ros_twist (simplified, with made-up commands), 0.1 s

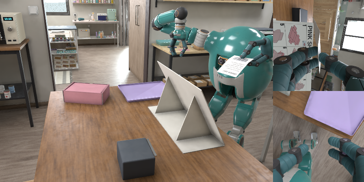R 358 -239 257, 0 1 -100, 0 -100 -1, 34, tips 0 -26 145, 12 25 147, -12 25 147. L 623 242 360, 82 -46 -34, 31 -14 94, 0, tips 0 8 145, 12 -7 146, -12 -5 146. Base. Camera 1474 527 545, -65 -66 -38, -71 70 2

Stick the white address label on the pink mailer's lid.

right_twist: {linear: {x: 0.000, y: 0.000, z: 0.000}, angular: {x: 0.00, y: 0.00, z: 0.00}}
right_gripper: {position: 0.034}
right_thumb: {thumb_x: 0.000, thumb_y: 0.000, thumb_z: 0.000}
right_index: {index_x: 0.000, index_y: 0.000, index_z: 0.000}
right_middle: {middle_x: 0.000, middle_y: 0.000, middle_z: 0.000}
left_twist: {linear: {x: 0.000, y: 0.000, z: 0.000}, angular: {x: 0.00, y: 0.00, z: 0.00}}
left_gripper: {position: 0.000}
left_thumb: {thumb_x: 0.000, thumb_y: -0.009, thumb_z: -0.001}
left_index: {index_x: 0.000, index_y: 0.000, index_z: 0.000}
left_middle: {middle_x: 0.000, middle_y: 0.000, middle_z: 0.000}
cmd_vel: {linear: {x: -0.083, y: -0.164}, angular: {z: 0.24}}
